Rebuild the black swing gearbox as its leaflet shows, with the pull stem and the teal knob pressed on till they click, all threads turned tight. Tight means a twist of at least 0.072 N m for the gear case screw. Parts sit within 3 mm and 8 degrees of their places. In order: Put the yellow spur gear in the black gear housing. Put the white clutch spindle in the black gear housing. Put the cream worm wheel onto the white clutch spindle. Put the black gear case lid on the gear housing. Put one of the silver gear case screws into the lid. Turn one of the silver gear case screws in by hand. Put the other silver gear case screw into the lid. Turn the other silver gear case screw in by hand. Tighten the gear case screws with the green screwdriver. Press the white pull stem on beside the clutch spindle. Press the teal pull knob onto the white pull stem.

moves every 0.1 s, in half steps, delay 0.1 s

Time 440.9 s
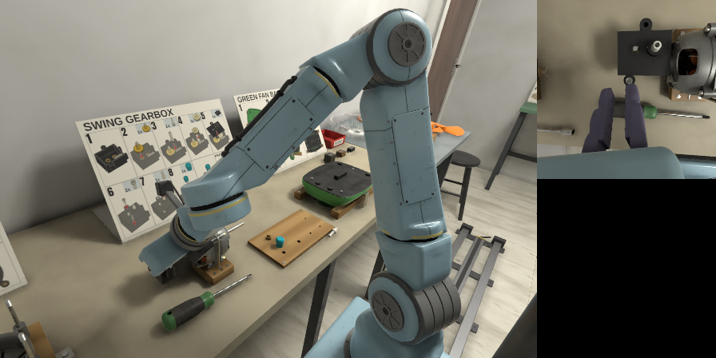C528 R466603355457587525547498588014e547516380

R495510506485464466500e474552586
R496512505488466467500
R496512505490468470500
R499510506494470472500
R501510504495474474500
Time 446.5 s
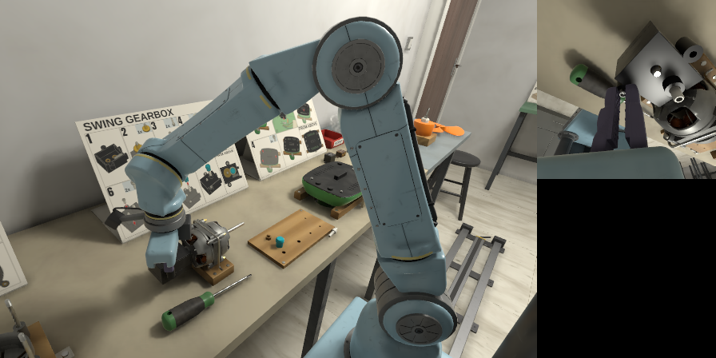C528 R464611357500600499493501600008e531514349

hold
hold
R501498504502500499510
R501496504502492499505
R498494504500454500500
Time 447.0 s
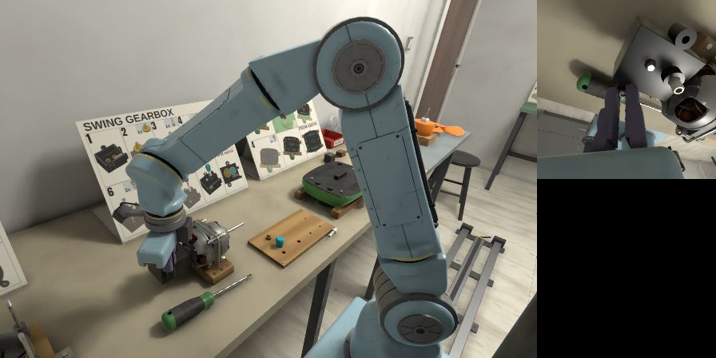C528 R464611358500600500506500600009e531514348

R496494501500414500500
R494496499500398500500
R495496496500394500500e502502526
R496498498500394500500
R498500497500396500500
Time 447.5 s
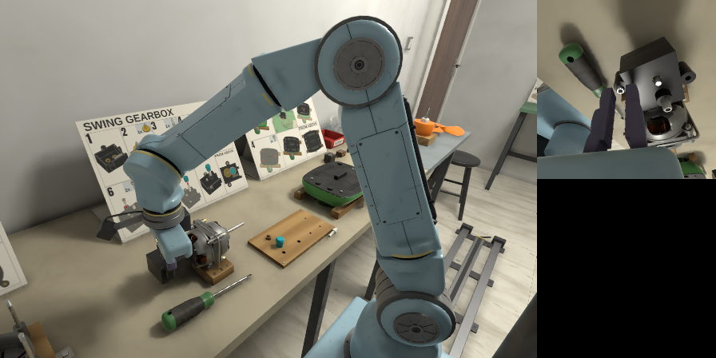C528 R464609358500600500436500577013e532515352

R498500494499394498500
R498500494499396498500
R499502496500396500500
R501502494500394500500
R502500493500394500500
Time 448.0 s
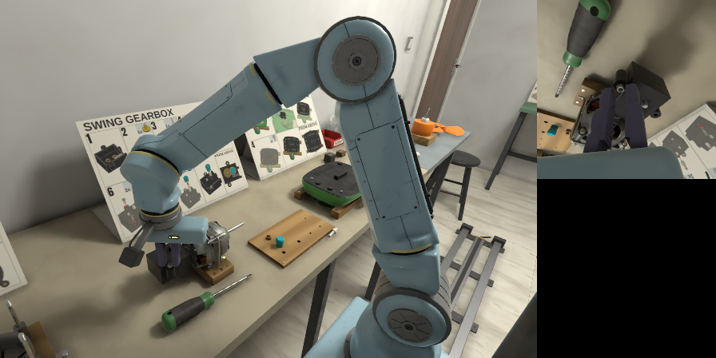C528 R463609356500600500403500478013e532515358

R502500493500394500500
R504500495500396500500
R503500498500394500500e506504528
R504500499500396500500
R506500501500396500500
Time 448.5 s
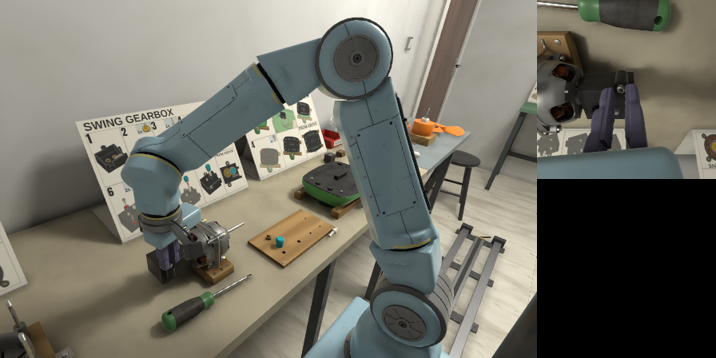C528 R464609355500600500468500405013e533516365

R506500498500396500500
R506500501500394500500
R507500502500394500500
R505500504500396500500
R502500503500396500500e504512539
